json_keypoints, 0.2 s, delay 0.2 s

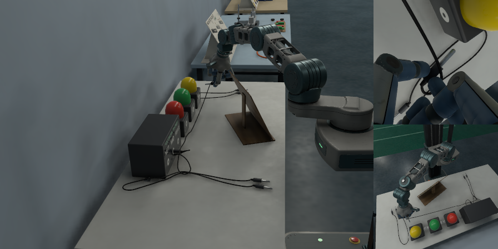R 554 -582 113, 26 -29 -92, 11 -94 32, 4, tips 0 -24 156, -24 0 99, 0 -1 147, -21 0 125. Base. Camera 485 1364 833, 10 -89 -44, -99 -8 -6
{"arm": {"points": [523.1, -547.7, 223.7, 553.0, -570.9, 109.2, 555.6, -593.3, 116.9], "thumb": [0.0, -24.0, 156.2], "index": [-23.5, 0.0, 98.6], "middle": [0.0, -1.2, 147.0], "ring": [-21.2, 0.0, 124.7]}, "base": [0.0, 0.0, 0.000]}

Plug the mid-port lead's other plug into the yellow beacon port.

{"arm": {"points": [521.3, -514.6, 167.7, 556.0, -537.3, 54.7, 554.4, -556.6, 59.8], "thumb": [0.0, -9.0, 149.1], "index": [-23.7, 0.0, 98.8], "middle": [0.0, -13.5, 137.5], "ring": [-20.3, 0.0, 125.0]}, "base": [0.0, 0.0, 0.001]}
